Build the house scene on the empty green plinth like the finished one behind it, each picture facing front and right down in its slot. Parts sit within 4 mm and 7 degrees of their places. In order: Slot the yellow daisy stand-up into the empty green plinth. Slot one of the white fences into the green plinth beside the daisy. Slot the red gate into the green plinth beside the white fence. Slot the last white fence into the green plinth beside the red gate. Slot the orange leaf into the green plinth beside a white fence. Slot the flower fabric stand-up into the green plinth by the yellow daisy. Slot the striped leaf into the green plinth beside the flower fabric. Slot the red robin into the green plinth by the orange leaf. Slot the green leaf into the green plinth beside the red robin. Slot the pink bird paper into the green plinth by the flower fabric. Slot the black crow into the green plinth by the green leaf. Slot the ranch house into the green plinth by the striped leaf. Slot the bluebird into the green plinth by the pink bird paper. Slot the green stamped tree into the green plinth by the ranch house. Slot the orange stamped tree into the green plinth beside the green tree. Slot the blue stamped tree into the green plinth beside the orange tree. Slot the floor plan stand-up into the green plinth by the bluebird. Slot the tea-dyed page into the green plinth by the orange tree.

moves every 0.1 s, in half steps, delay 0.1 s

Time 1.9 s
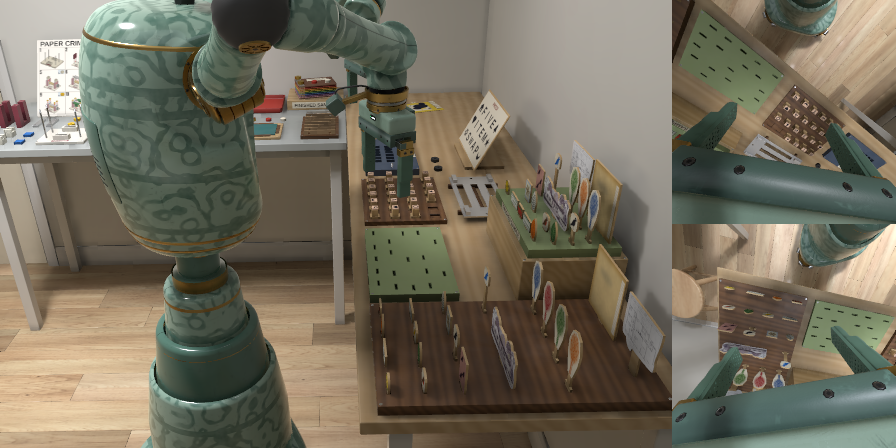C527 R516611499499600500458499591110e473531447 L512611598500600500458500591110e468547655

hold
B495500500
B482501500
B465503500
R489496497 B453503500
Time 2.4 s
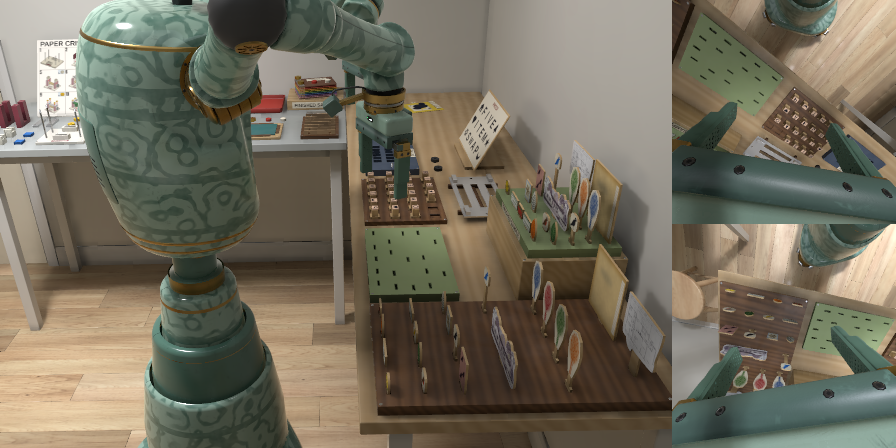C527 R511612497499600500458499591110e466531445 L507612596499600500458500591110e461547652

B451503500
L495498498 B458503500
B471502500
hold
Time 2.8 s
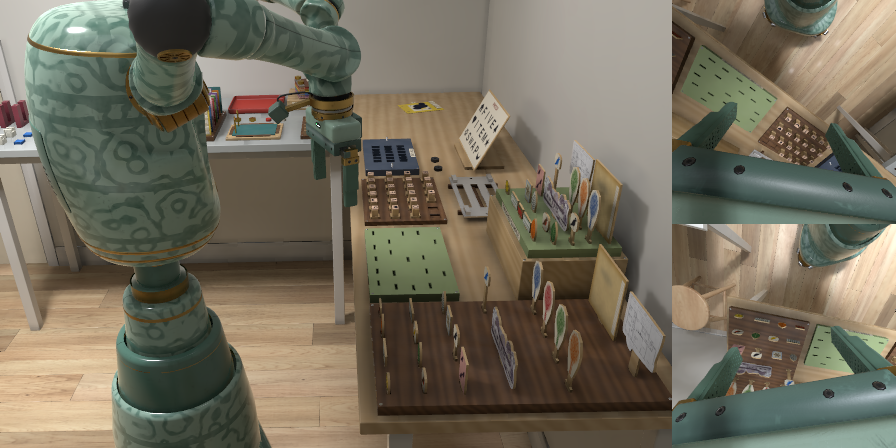C527 R494611490500600500458499591110e452531440 L489611589500600500458500591110e447547647

hold
hold
hold
hold
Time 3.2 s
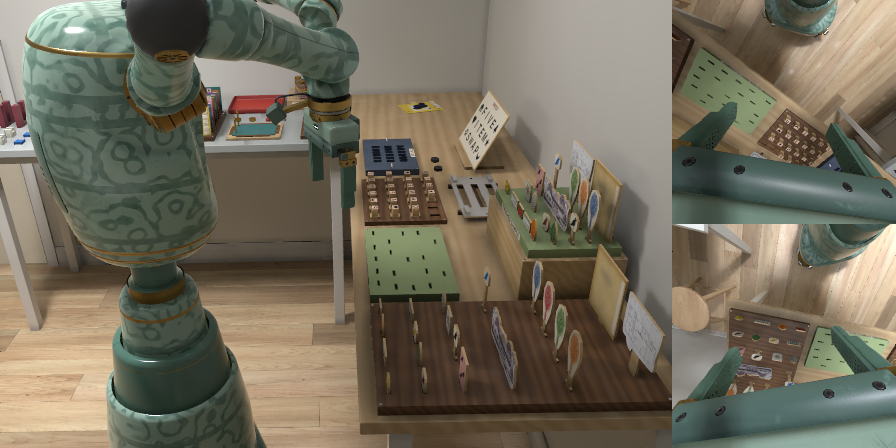C527 R494611491499600500458499591110e450531438 L489611589499600500458500591110e445547646

hold
hold
hold
hold
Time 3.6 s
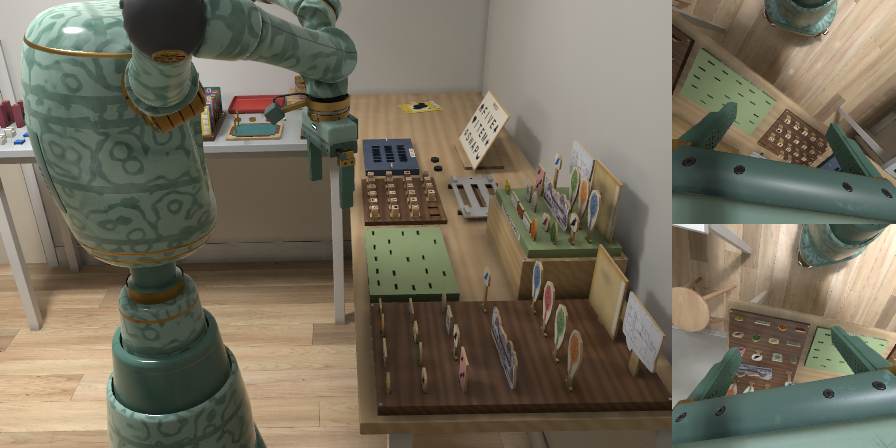C527 R494611490499600500458499591110e450531438 L489611589499600500458500591110e445547646

hold
hold
E511503
E533509
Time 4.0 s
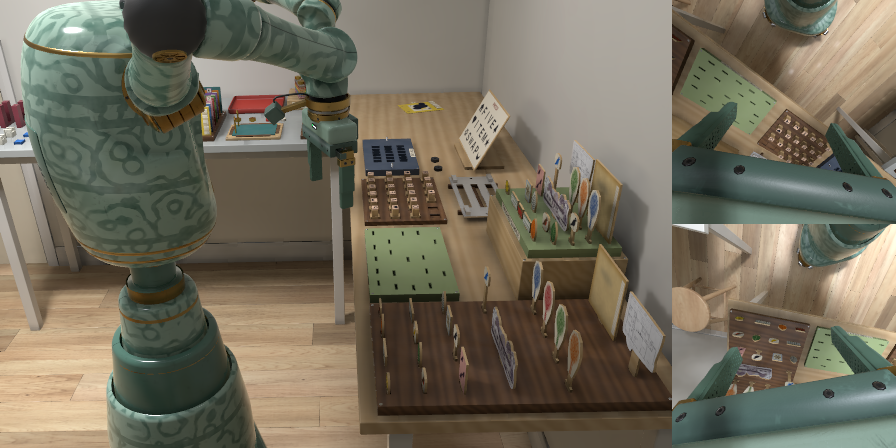C527 R493611490499600500458499591110e450531438 L488611589500600500458500591110e445547646

E555514
E562516
E547512
hold
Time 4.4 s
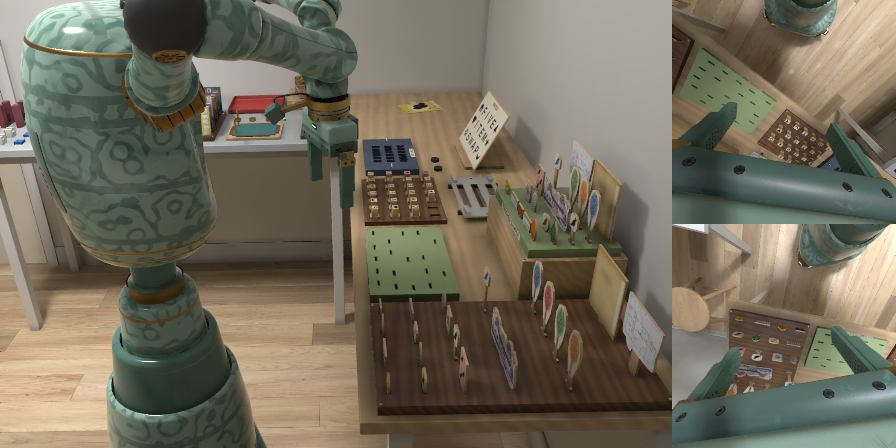C527 R493611490499600500458499591110e450531438 L488611589500600500458500591110e445547646

hold
hold
hold
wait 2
R500500500500500500460 L485500514
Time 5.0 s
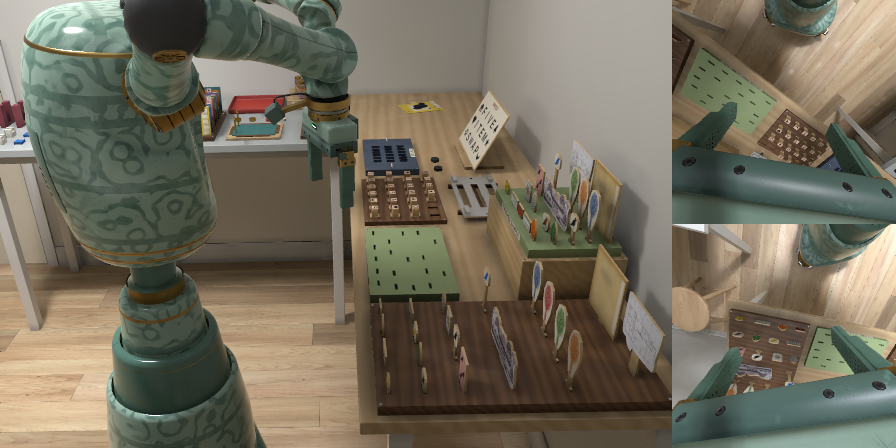C527 R493611490499600500458499591110e450531438 L488611589500600500458500591110e445547646

R500500500500500500460 L470500528
R498498500500500500460 L451498550
R498498500500500500460 L436498564
R498498500 L424500575
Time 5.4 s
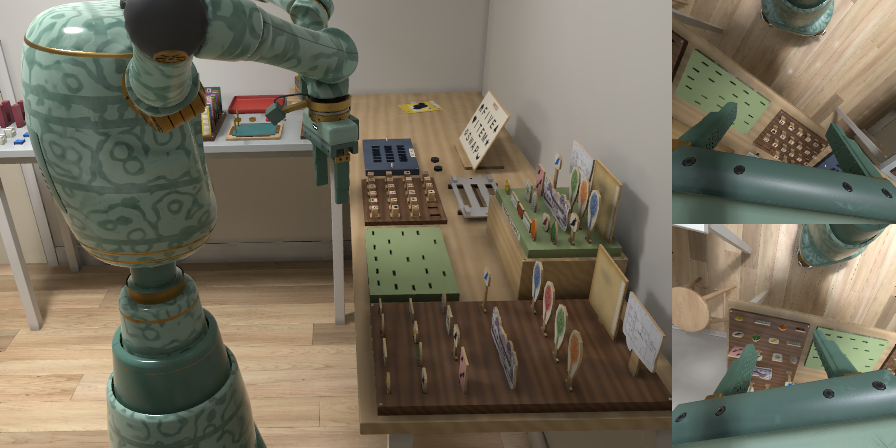C527 R494611490499600500458499591042e450531438 L481611596500600500458500591110e437546657

L419500580
L419500580
L417498581
L417498581
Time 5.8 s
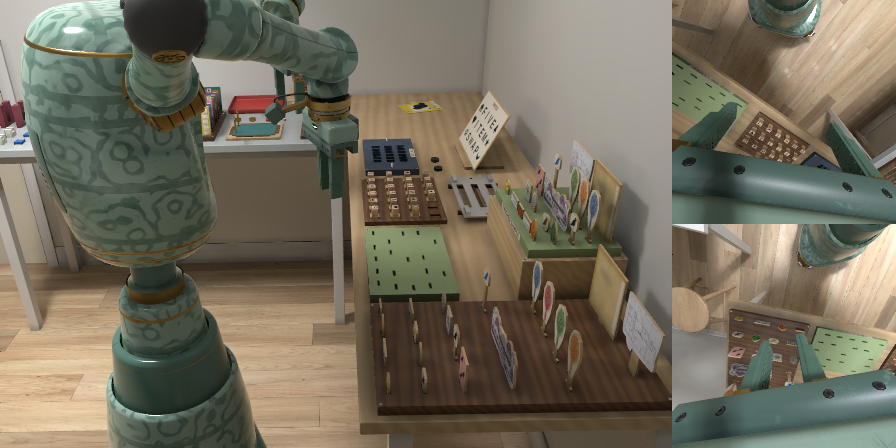C527 R493611490499600501458499591030e450531438 L465611613500600500458500591110e420546673

L418500583
L421500580
L427500572
L442500556
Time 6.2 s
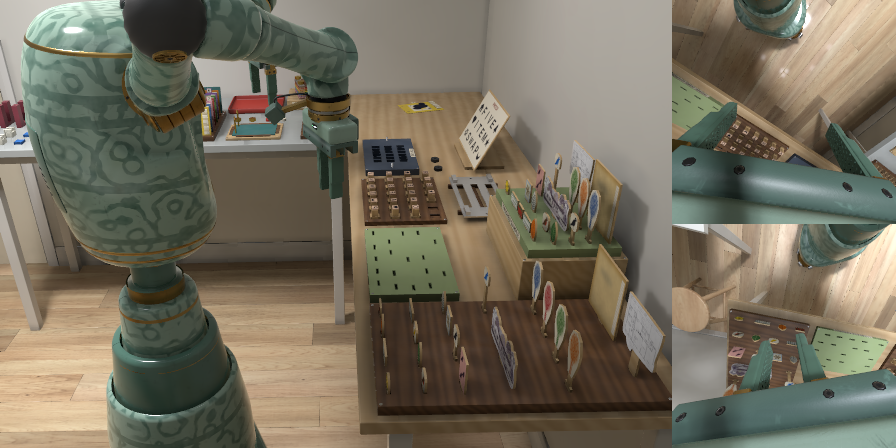C527 R493611490499600500458499591030e450531438 L449611629500600500458501591110e398549685

L460500539
L481498521
hold
L498500500
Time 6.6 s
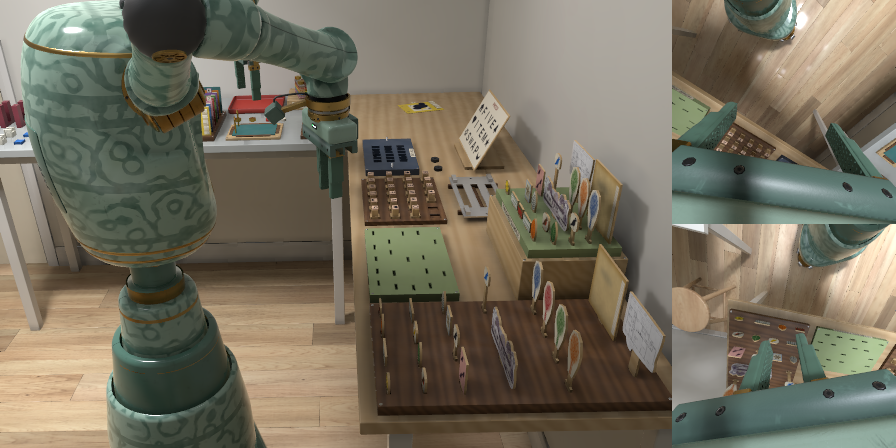C527 R493611490499600500458499591030e450531438 L442611636500600500458500591110e390550687

hold
hold
R500500498500502500500
R506500492501510498500
R513500484501520498500e491510490
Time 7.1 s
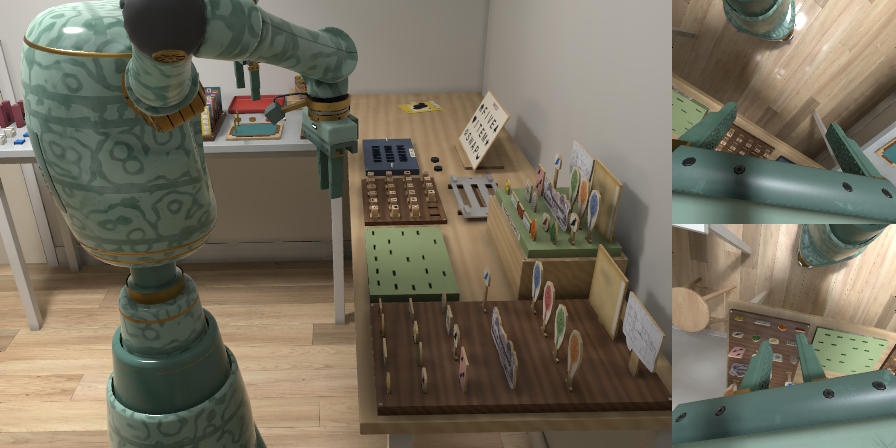C527 R493611490499600500459499591030e449531438 L442611636500600500458500591110e390550687

R518502475503530495500e485522483
R520506466505538495500e480530478
R525508459507548494500e477536475
R527512452507556496500e479542474
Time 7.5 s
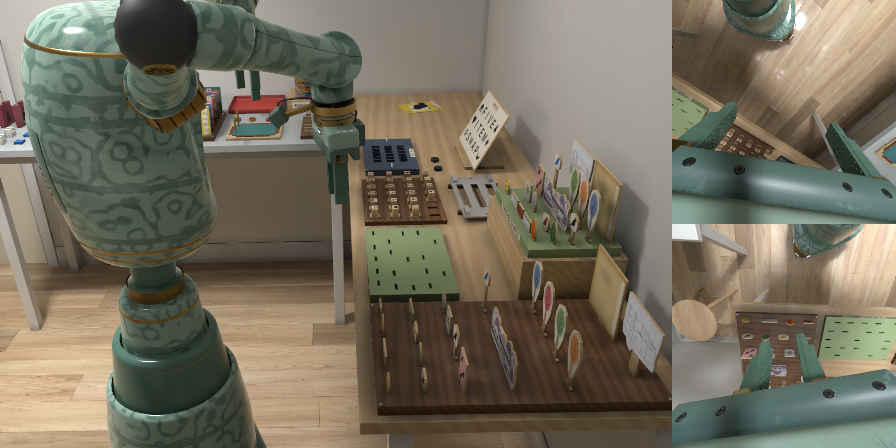C527 R497612486502600503477498597030e447535435 L442611636500600500458500591110e390550687

R528520448508562498500e481550474
R528528448508566500500e483556475
R526534448508570500500e486560477
R524542449509572502500e491564480
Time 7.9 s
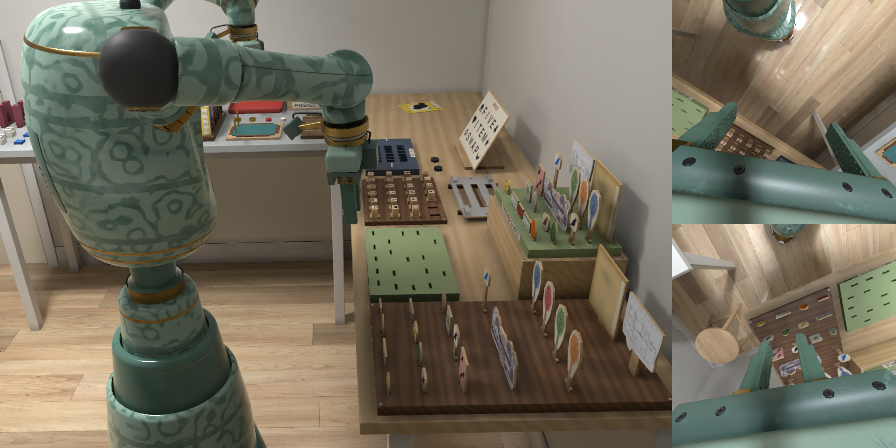C527 R503616475506600507520492598030e442545430 L442611636500600500458500591110e390550687

R523548453507570504500e496564483
R523554459506568507500e503566487
R522558466504568509500e508566490
R520556472504564509500e516560496
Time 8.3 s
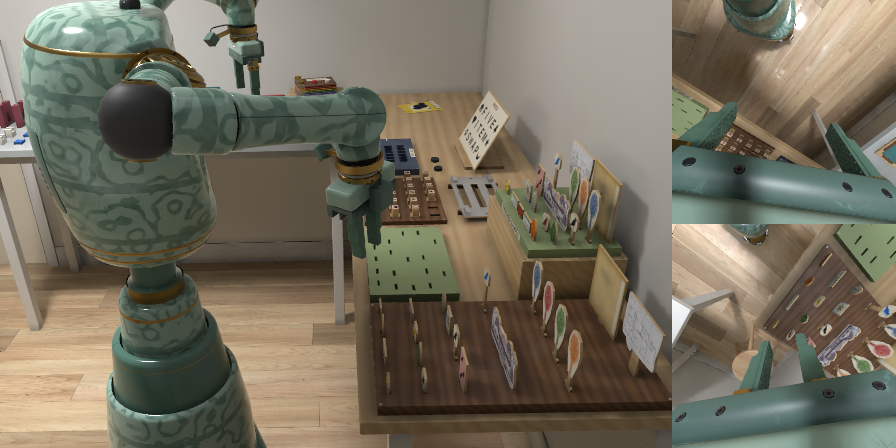C527 R508626466506599509566489574030e442559426 L441611636500600500458500591110e390550687

R518556475500560508500e518554499
R517552479498554509500e523548502
R518548483496550509500e526540504
R519540485496544507500e524530504
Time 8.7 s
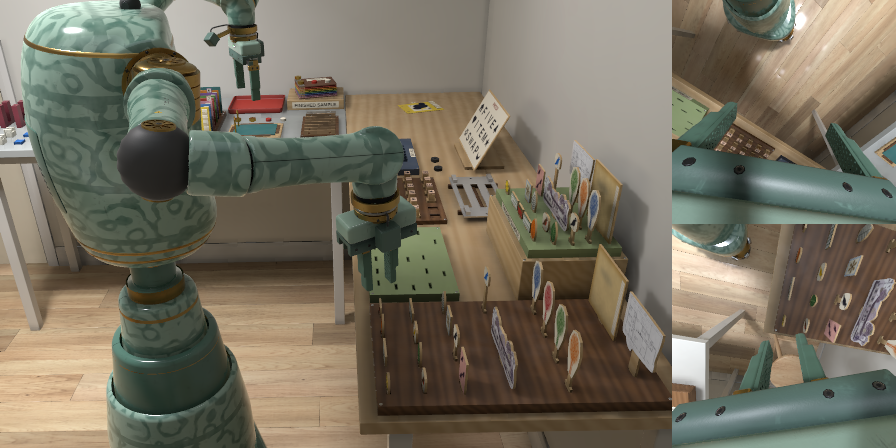C527 R513639460503600508594495535030e447572426 L442611636500600500458500591110e390550687

R516534488493540506500e520526507 Le502504500
R514526490493534504500e518520508
R512520491494526501500e516514506
R508516492494518501500e512514505
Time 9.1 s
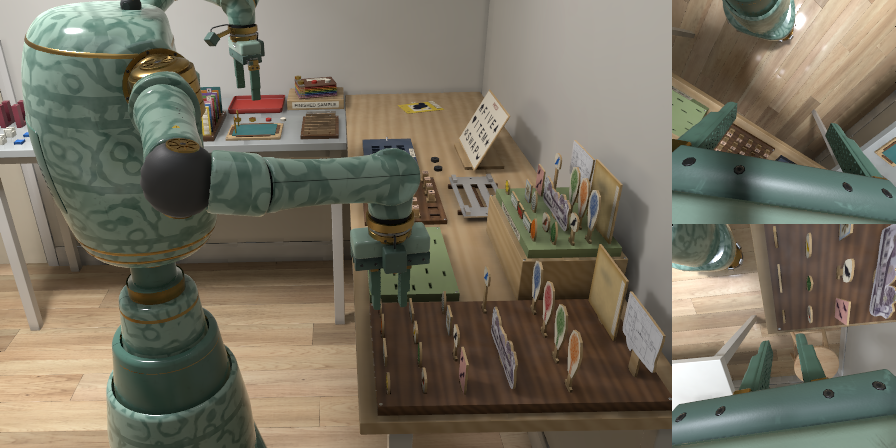C527 R516646457500600503600500508030e451577428 L442611636500600500458500591110e390550687

R505510495496512501500
R503504497498508500500
hold
hold
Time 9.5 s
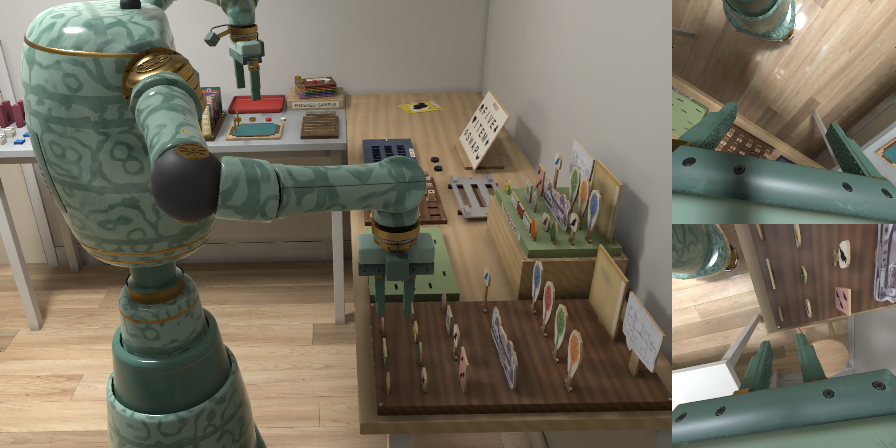C527 R518648456499600500600501500030e452578428 L442611636500600500458500591110e390550687

hold
R500506500e502490500 L500506500e500512502
R500520500e509484502 L500520502e505536505
R498536500e513492503 L500538502e508558508
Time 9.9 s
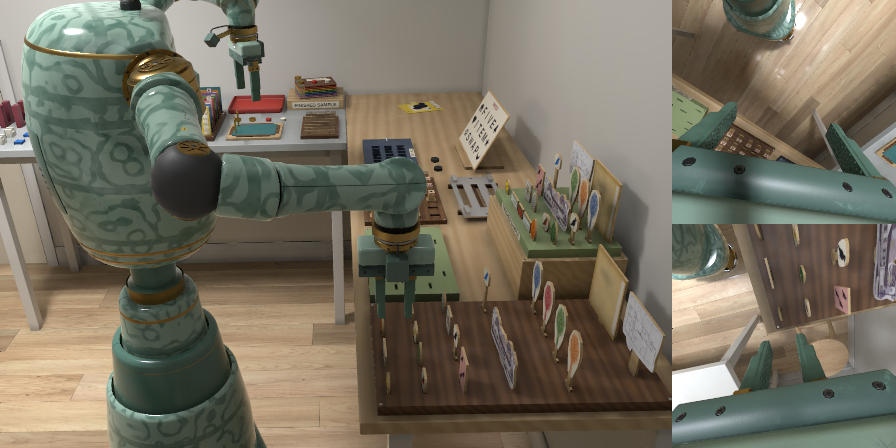C527 R517650456499600500600501500030e453576428 L442613636500600500458500591110e391554687

R500548502e516500506 L500550502e509568510
R500546500e514508507 L500548500e508560508
R500540498e510512506 L500540500e508552506
R500536498e507516504 L500536498e508552506
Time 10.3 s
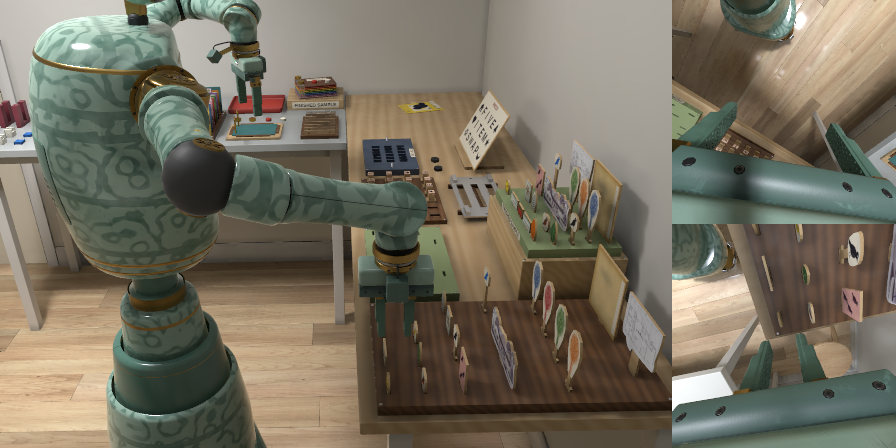C527 R518659456499600500600501500030e456577429 L442623636500600500458500591110e393566689

R500532500e507516504 L498532499e505546505
R500530500e508514506 L500532500e507540504
R498536500e510512508 L498536500e508548506
R498540500e513510509 L498540500e510556508
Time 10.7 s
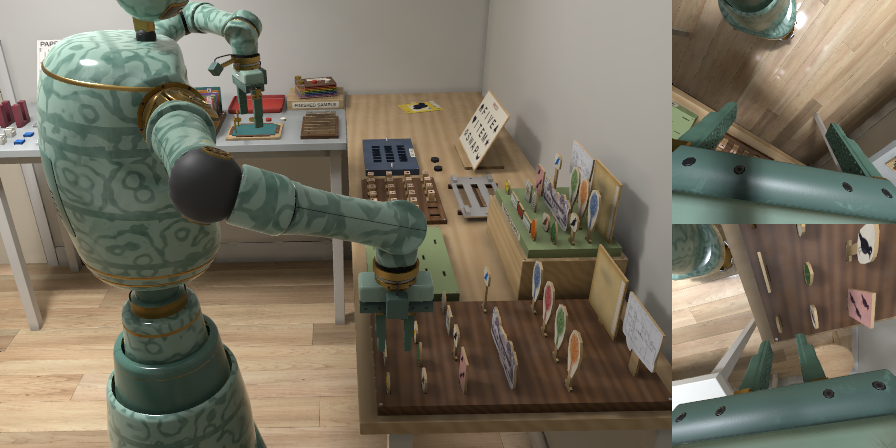C527 R518666456499600500600501500030e457580430 L442629636500600500458500591110e394573690

R500532500e511502512 L500532500e508554508
R500514500500498498500e507492511 L498514499e508540506
Re504488507
hold
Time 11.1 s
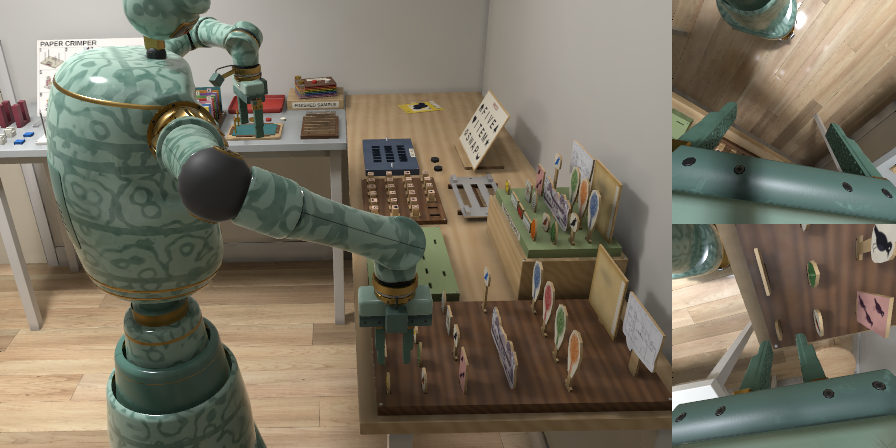C527 R518671456500600500600500501030e459579433 L442634636500600500458500591110e395584692

hold
L500502500
R500500500
Re495508497
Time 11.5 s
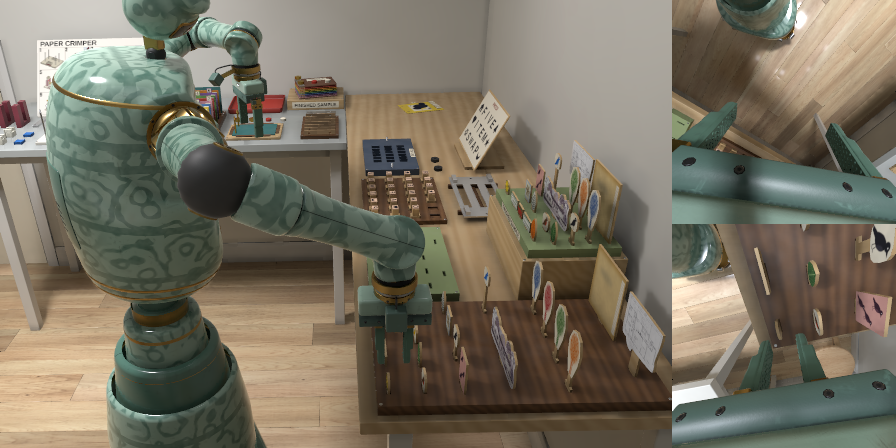C527 R518671456500600500600500500030e459579433 L442634636500600500458500591110e395584692

Re492520494
Re487528491
Re490530492
Re490532492
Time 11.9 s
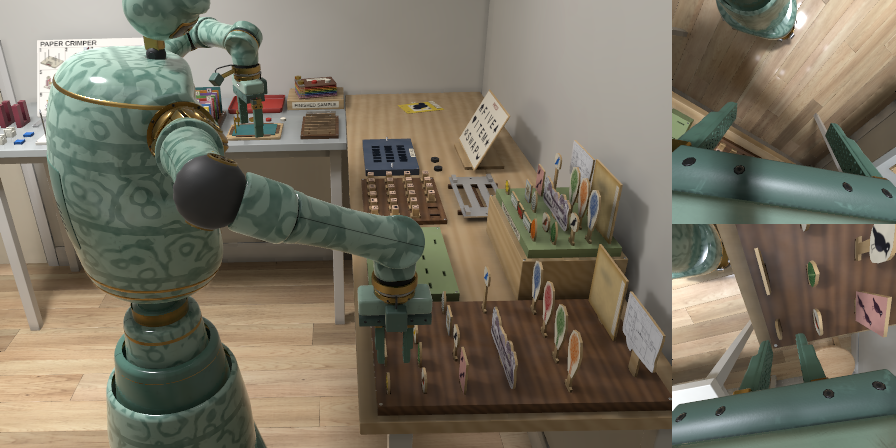C527 R518671456500600500600500501030e458582431 L442634636500600500458500591110e395584692

Re488528493
R498500499500502500500e493528496
R498502499e495528497
Re491528496
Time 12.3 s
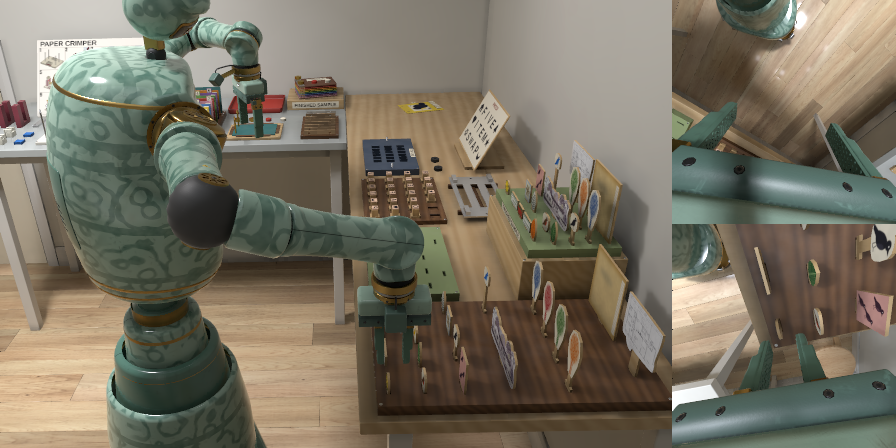C527 R517671456500600500600500500030e455590430 L442634636500600500458500591110e395584692

Re491530496
R498500500e493530498
Re493528498
Re493532498
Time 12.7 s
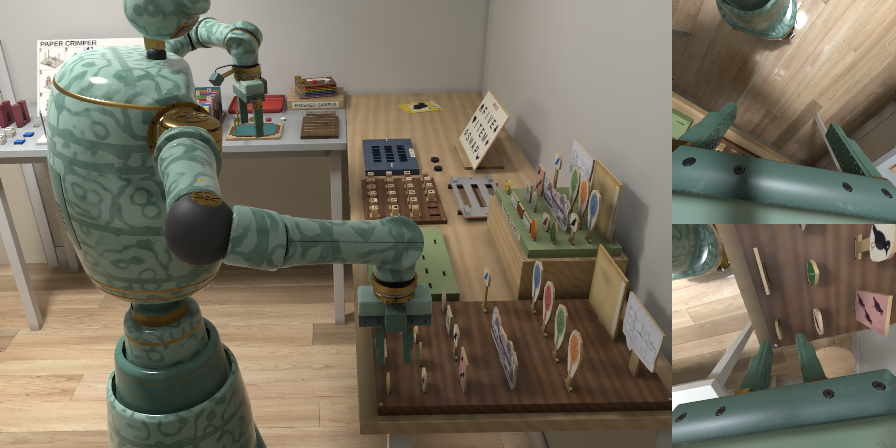C527 R518671456500600500600500500030e453596429 L442634636500600500458500591110e395584692

Re493530498
R498500500e496528499
Re498520500
R500500500
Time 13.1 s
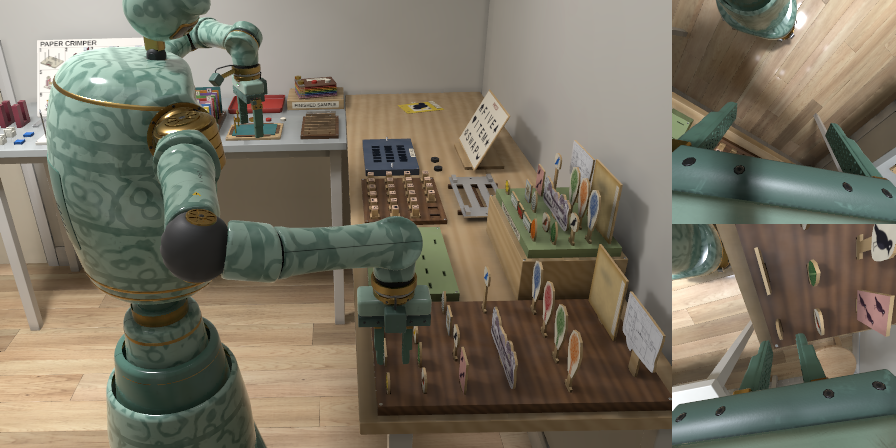C527 R517671456500600500600500500030e452600429 L442635636500600500458500591110e395585692

hold
hold
hold
R494526501500498500488
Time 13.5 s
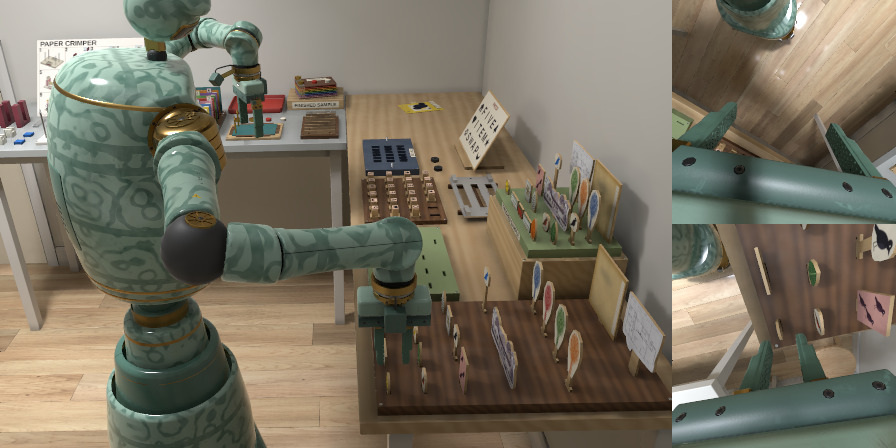C527 R517671456500600500600500500030e452601429 L442634636500600500458500591110e396585692

R490554502
R490562500
R494552500
R496530501
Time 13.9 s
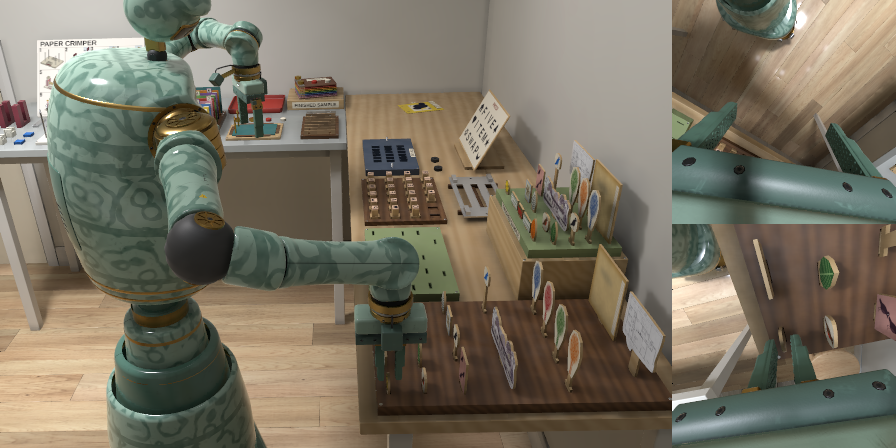C527 R516682456500600500600500501018e453601429 L442634636500600500458500591110e396585692

hold
R498500500
hold
R500498500500500500482
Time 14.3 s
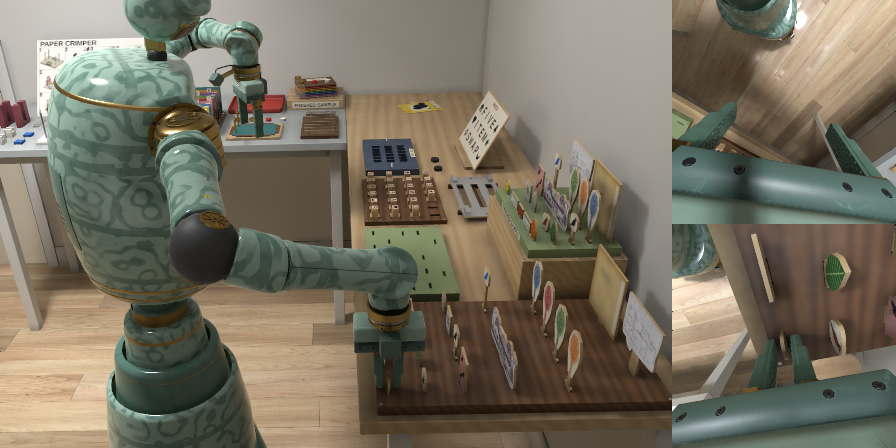C527 R516684456500600500600500501018e454601430 L442634636500600500458500591110e396585692

R500498500
hold
hold
R500494500e494508501
